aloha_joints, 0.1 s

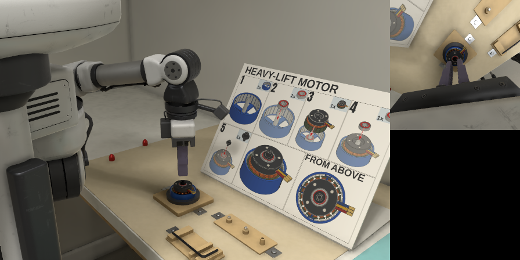R joints -63 94 69 138 71 100 151, 541 -35 944, 0 0 -100, -75 -66 0, 13. Torso joints 571. Base. Camera -76 -526 1332, 75 56 -36, 59 -80 0
[-1.093, 1.646, 1.208, 2.407, 1.247, 1.748, 2.629, 0.12, 0.571, 0.000, 0.000, 0.000]

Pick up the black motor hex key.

[-1.095, 1.648, 1.202, 2.412, 1.243, 1.748, 2.626, 0.12, 0.571, -0.008, 0.001, 0.000]
